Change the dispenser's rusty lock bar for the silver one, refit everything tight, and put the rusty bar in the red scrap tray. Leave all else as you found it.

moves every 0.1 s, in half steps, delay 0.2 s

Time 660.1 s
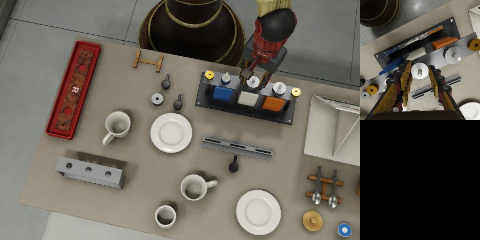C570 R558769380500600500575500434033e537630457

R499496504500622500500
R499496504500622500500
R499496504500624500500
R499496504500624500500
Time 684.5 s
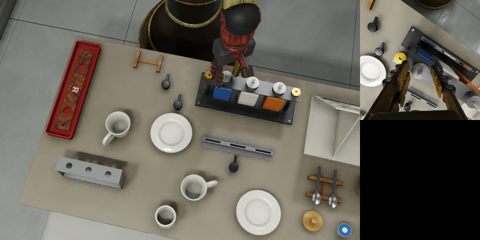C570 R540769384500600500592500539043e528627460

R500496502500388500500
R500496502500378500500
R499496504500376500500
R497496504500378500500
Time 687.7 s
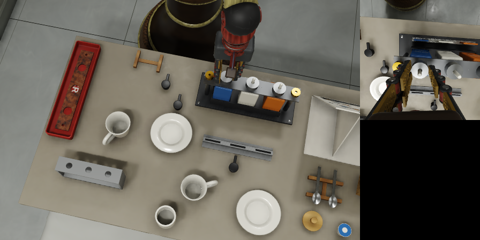C570 R540768384500600500599500490034e528627460

hold
hold
R499498504500532500500
R499498504500566498500
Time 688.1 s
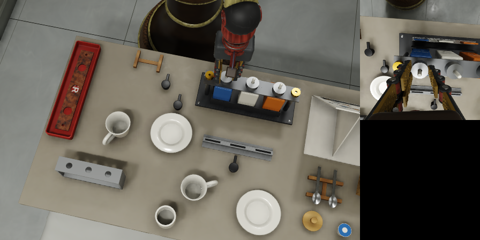C570 R540768383500600500599500490033e528627460

R499498504500596498500
R500498502500614498500
R500498502500622500500
R500498502500624500500
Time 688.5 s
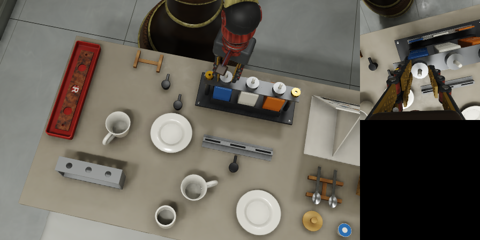C570 R540768384500600500588500452033e528627460

R500498502498624500500
R500500502498624498500
R500500502498622500500
R500500502498622500500
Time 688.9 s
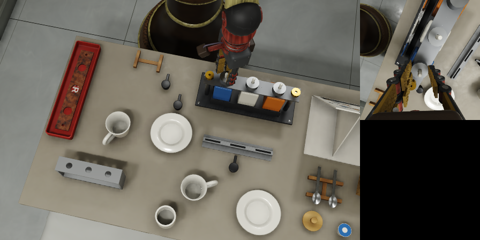C570 R540768383500600500507500400033e528627460

R499500504498624500500
R497500504498624500500
R497500504500622500500
R499500504500622500500
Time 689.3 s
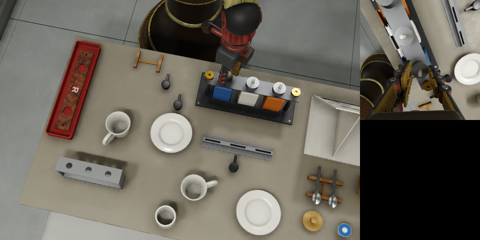C570 R540768383500600500427500431033e528627460

R499500504500624500500
R499500504498624500500
R499500504498624500500
R499500504500624500500
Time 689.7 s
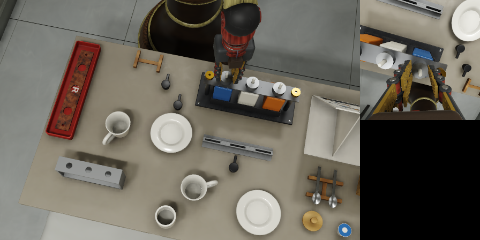C570 R540768383500600500400500501033e528627460

R499500504500622500500
R499500504500622500500
R501500504500624500500
R501500504500624500500
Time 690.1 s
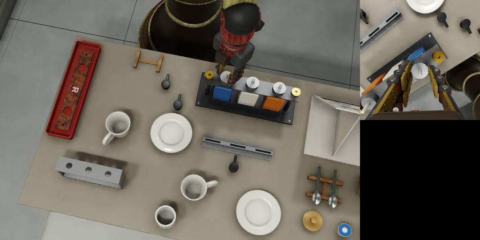C570 R539768383500600500446500584033e528627460

R499500504500624500500
R499500504500624500500
R499500504500624500500
R501500504500618500500
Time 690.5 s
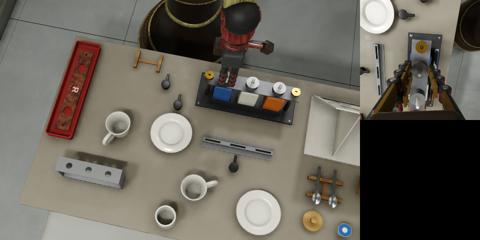C570 R540768384500600500521500598033e528627460

R501500504500596500500
R500500502500568500510
R500500502500536498500
hold
